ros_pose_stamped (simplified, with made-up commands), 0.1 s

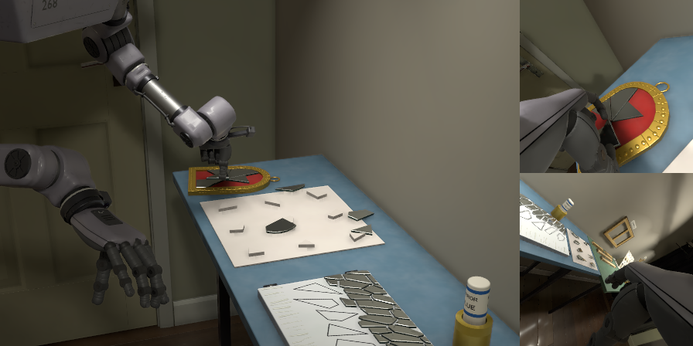R 331 -243 971, 25 -33 -91, 96 -1 27, 96, tips 15 -12 123, 26 105 124, 5 106 125, -16 106 122, -40 102 103. L 70 504 837, 0 1 -100, 54 -84 -1, 26, tips 14 -19 109, 23 -74 110, 5 -45 63, -12 -43 56, -28 -40 51. Base. Camera 906 -954 1539, -41 83 -38, 90 45 -1
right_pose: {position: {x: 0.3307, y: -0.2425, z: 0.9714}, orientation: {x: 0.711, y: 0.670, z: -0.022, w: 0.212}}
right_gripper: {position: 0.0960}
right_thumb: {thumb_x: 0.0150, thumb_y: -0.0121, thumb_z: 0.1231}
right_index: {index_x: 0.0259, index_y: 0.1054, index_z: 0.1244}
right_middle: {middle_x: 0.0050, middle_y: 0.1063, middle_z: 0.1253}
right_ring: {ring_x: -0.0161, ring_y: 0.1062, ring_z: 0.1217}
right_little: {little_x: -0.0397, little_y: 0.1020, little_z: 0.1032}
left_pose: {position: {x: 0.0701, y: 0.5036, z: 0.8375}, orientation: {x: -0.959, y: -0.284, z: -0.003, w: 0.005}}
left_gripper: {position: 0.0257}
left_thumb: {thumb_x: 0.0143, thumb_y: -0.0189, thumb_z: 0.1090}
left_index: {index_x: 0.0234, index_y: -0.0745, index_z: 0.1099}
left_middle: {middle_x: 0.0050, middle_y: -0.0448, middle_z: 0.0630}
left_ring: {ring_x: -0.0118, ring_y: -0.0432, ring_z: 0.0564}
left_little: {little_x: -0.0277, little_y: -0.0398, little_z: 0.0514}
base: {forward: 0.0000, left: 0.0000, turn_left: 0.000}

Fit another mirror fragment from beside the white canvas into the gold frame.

right_pose: {position: {x: 0.3307, y: -0.2431, z: 0.9715}, orientation: {x: 0.711, y: 0.670, z: -0.022, w: 0.212}}
left_pose: {position: {x: 0.0668, y: 0.5083, z: 0.8253}, orientation: {x: -0.950, y: -0.312, z: 0.000, w: 0.004}}
left_gripper: {position: 0.0105}
left_thumb: {thumb_x: 0.0182, thumb_y: -0.0379, thumb_z: 0.1030}
left_index: {index_x: 0.0224, index_y: -0.0565, index_z: 0.1020}
left_middle: {middle_x: 0.0050, middle_y: -0.0448, middle_z: 0.0635}
left_ring: {ring_x: -0.0117, ring_y: -0.0432, ring_z: 0.0564}
left_little: {little_x: -0.0276, little_y: -0.0397, little_z: 0.0519}
base: {forward: 0.0001, left: 0.0000, turn_left: 0.000}
